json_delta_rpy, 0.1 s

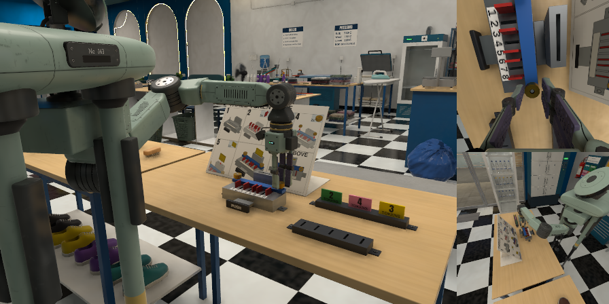R 498 -405 75, 0 0 -100, 86 -51 0, 32. Base. Camera -450 -497 415, 94 24 -26, 25 -97 -3

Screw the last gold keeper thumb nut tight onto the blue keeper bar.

{"arm": {"position": {"x": -0.7, "y": 0.6, "z": 0.0}, "rotation": {"roll": 0.0, "pitch": 0.0, "yaw": 0.3}, "grip": 0.00}}
